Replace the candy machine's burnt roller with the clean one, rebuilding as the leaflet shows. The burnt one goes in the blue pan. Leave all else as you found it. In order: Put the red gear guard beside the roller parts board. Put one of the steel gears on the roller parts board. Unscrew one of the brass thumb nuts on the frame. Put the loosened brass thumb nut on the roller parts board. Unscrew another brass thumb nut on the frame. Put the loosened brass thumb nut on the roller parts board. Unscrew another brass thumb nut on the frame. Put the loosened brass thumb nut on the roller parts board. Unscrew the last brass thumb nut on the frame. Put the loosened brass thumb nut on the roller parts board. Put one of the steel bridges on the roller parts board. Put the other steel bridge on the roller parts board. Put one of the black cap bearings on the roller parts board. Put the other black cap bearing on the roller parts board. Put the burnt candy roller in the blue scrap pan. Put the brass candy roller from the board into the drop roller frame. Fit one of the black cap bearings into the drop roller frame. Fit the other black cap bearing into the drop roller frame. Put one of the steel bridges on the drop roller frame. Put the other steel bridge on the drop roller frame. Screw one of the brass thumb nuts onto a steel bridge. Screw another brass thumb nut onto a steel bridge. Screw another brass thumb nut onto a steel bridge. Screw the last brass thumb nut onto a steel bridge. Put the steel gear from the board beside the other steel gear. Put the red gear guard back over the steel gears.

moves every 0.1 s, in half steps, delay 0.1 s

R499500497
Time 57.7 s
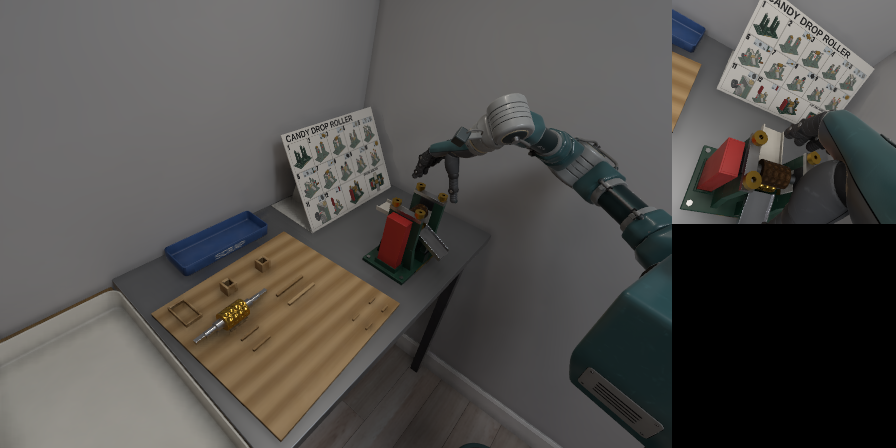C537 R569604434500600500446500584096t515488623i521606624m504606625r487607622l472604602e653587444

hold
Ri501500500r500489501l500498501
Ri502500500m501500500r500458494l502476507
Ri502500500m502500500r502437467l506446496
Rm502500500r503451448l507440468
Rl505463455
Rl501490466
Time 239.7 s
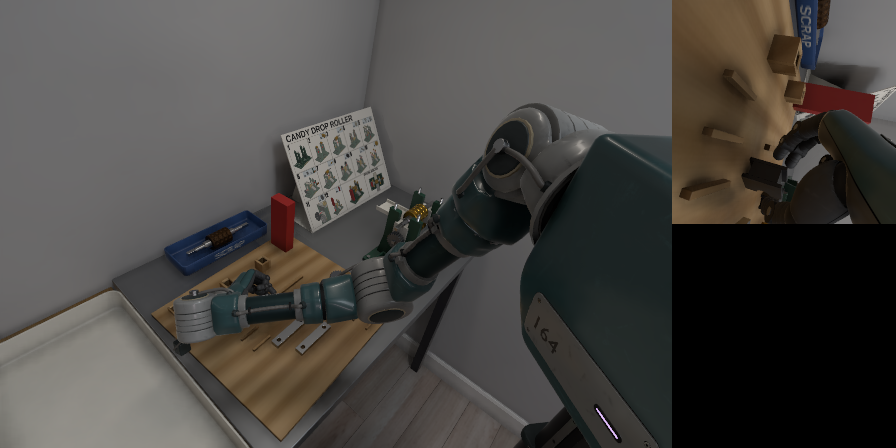C537 R481664391577557529465500594038t515521624i524573625m506573625r490540566l479539560e533617360

hold
hold
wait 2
R504498498
hold
hold
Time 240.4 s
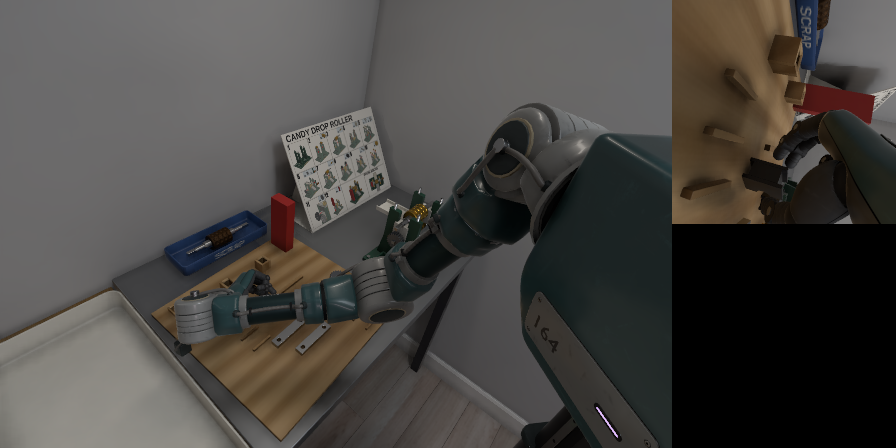C537 R482664391577557529465500594038t515521624i524573625m506573625r490540566l479539560e534617361

hold
R503506499t500505500i500495500m500495500e499502490
R504512500e500504484
R504512498i500495500m500495500e500504481
Rt500504500i500495500m500495500e499504486
Rt500504500i500495500m500495500
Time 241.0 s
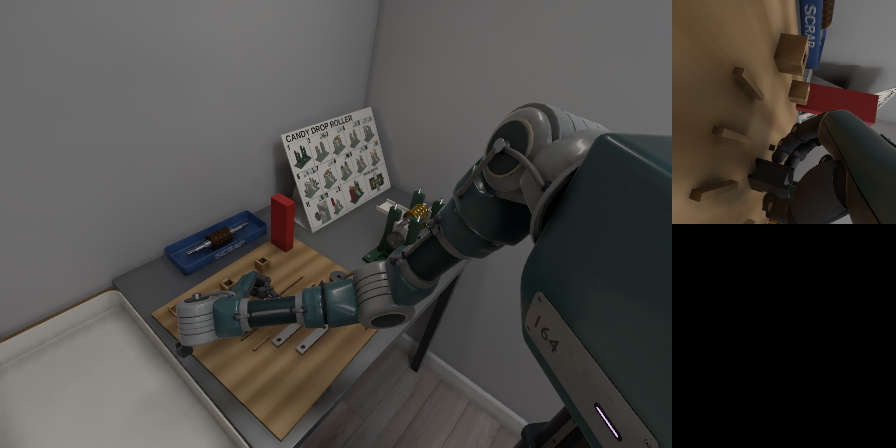C537 R482666391577557529465500594028t515525624i524568625m506568625r490540566l479539560e534618358

R503500499t500504500i500495500m500495500
Rt500504500i500495500m500494500
Rt500501500i499499500m500499500
Rt501508498i499497499m500497498r500500499l500501499
R503496499t502516495i499494497m499494496r500500497l501500497
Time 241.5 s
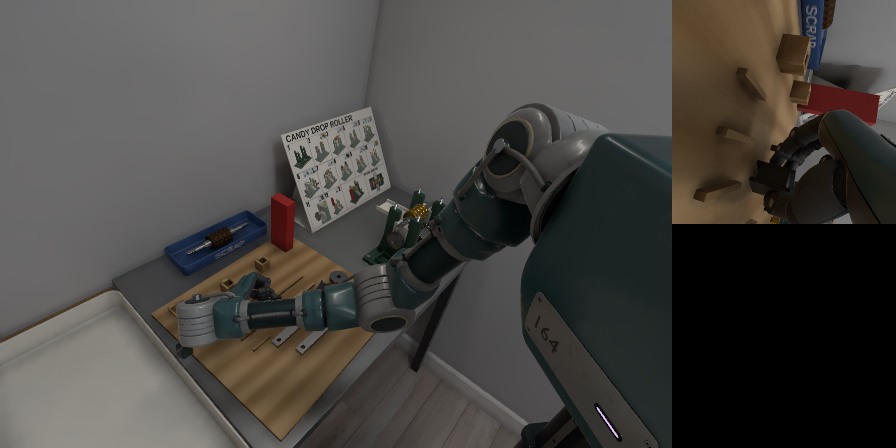C537 R482667391577557529465500594021t515527625i524563626m507563626r490540566l479539560e534618357

R503482499t502520494i499492497m499492496l501500497e503502495
R503468499501500503500t502518494r500500497l501501497e510506487
R504466498496500514500i499490498m500491497r500500497l501501497e524510484
R507476500491500527500r500500497e540514491
R511484502482500545500t501517495i498490497r500500497l500500498
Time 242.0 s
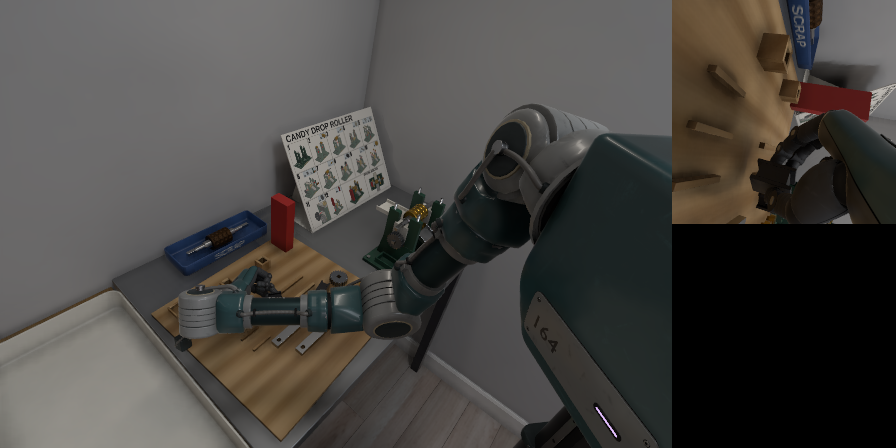C537 R482661391571565527465499594018t515530624i524563626m506563625r490540560l480540555e539620355

R514490504477500558500
R516492505474500568500r500501497l500500498
R518494506473500572500e610508510
R518498506474500575500e624494539
R519502507474500575500t502518494r499501499l500501499e631480550
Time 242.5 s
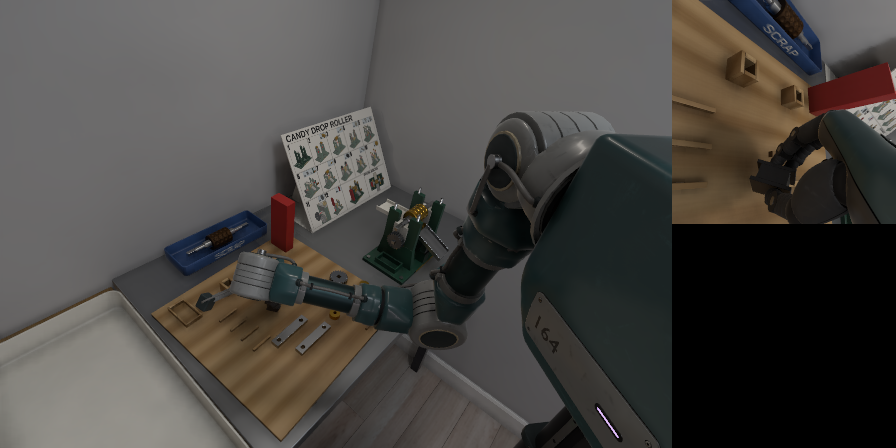C537 R484661391522597510465499594018t515529624i523562625m506562625r491541557l479540552e565623357

R519508504472500574500e633470539
R519512504470500573500e631460534
R517514503472500571500i499491497r500502499l500501499e620458520
R516516505475500566500e601456518
R512514503480500553500e572466508
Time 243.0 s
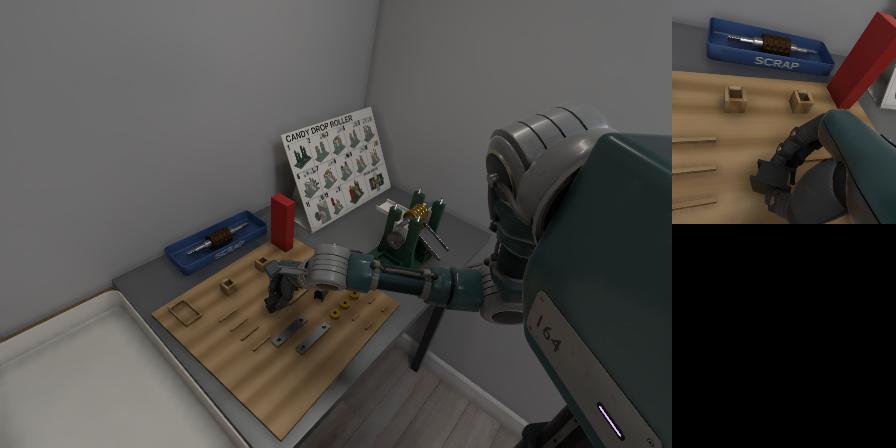C537 R485663392467594489465499594018t515530624i523562625m506562625r490543556l478541551e590616363

R509512501485500537500e546474509
R504508500492500521500e521488503
hold
hold
R501502498500500500500
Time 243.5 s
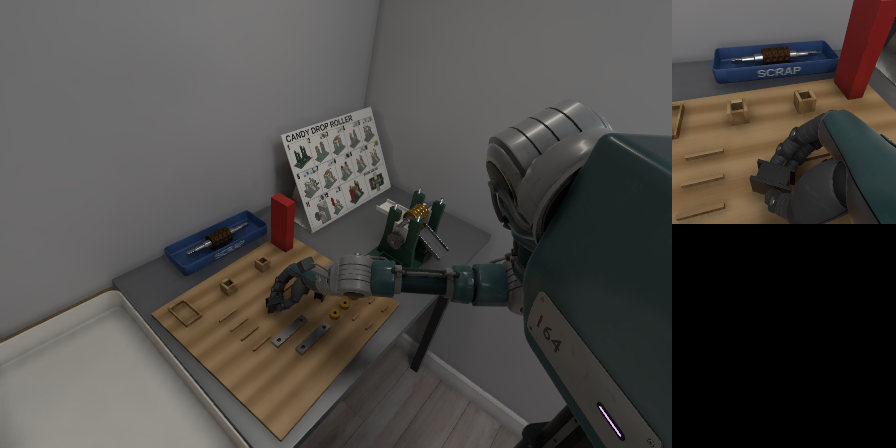C537 R486664392446582481465499594018t515530624i524562625m506562625r490543556l478542551e601611364

hold
hold
R499508497503502502500e498502496
R499516497505502503500e496504491
R499518497502502504500e496504495
